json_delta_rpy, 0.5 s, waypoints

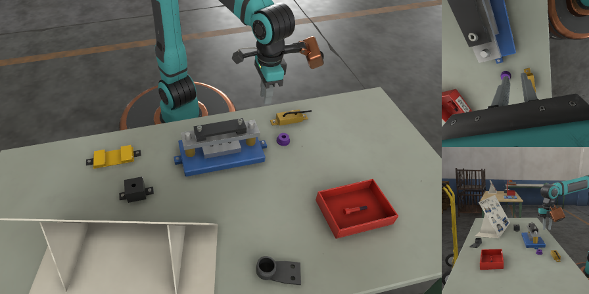R 607 140 149, 0 -1 -100, -99 17 0, 24. Base. Camera 1307 -264 810, -63 23 -74, 37 93 -3

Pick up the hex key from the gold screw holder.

{"arm": {"position": {"x": -19.1, "y": 93.7, "z": -81.1}, "rotation": {"roll": -0.5, "pitch": 0.1, "yaw": -0.2}}, "base": {"forward": -0.1, "left": 0.0, "turn_left": 0.0}}
